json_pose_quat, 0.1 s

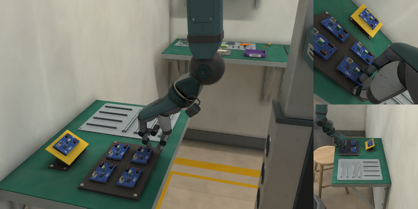R 34 -416 35, -2 0 -100, -6 -100 0, 5, tips 15 33 124, 16 60 126, 6 44 74. Base. Camera 640 -248 427, -88 -23 -41, -26 97 0
{"arm": {"position": [0.034, -0.416, 0.035], "rotation": [0.001, 0.999, -0.032, -0.012], "gripper": 0.005, "thumb": [0.015, 0.033, 0.124], "index": [0.016, 0.060, 0.126], "middle": [0.006, 0.044, 0.074]}, "base": [0.000, 0.000, 0.000]}

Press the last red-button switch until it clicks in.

{"arm": {"position": [0.034, -0.414, 0.028], "rotation": [0.001, 0.999, -0.033, -0.013], "index": [0.016, 0.061, 0.126], "middle": [0.006, 0.044, 0.073]}}
